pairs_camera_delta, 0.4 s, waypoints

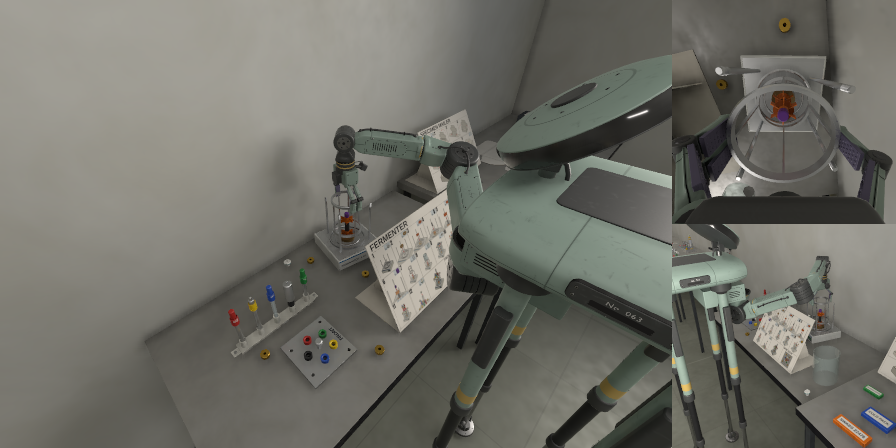R 39 -79 1150, 4 79 62, -51 -51 69, 113. Base. Camera 862, -4 -79 -61

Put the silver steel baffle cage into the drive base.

position x=+2 y=+36 z=+25 rotation rx=-0.1 ry=-0.4 rz=-0.1 grip=-14 | base forward=+0 left=+0 turn_left=+0.0
